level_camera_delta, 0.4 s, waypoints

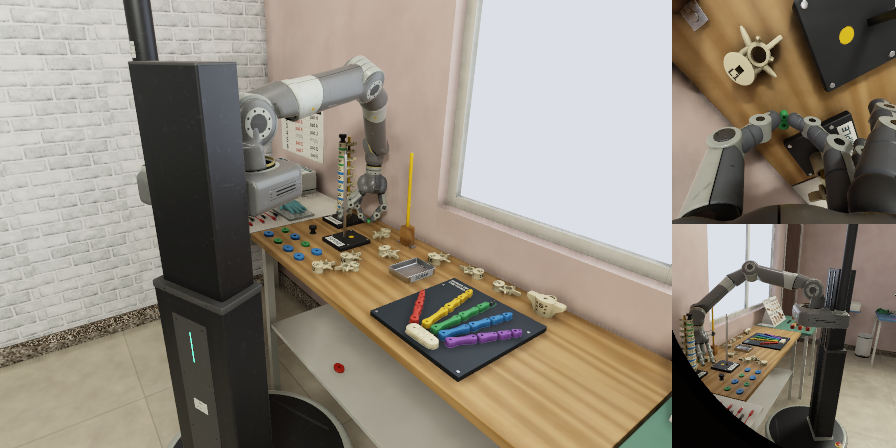R 129 589 1553, -6 100 0, -100 -6 -3, 8, tips 0 -17 176, 30 113 166, 0 15 178, -30 114 166. Base. Camera 644, 0 37 93, 100 0 0

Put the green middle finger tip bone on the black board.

R509485404500570501492t500503499i500500500m500496498r500500500 B500500500
